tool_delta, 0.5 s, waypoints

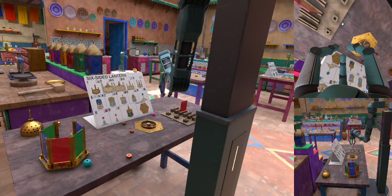R 148 288 1076, -2 100 0, -68 -1 -73, 27, tips 0 -22 153, 19 11 153, -19 11 152. Base. Camera 466, 2 29 96, 100 -6 0

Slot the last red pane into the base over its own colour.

R539339511502501570499t500499500i500500500m500500500 B500500500
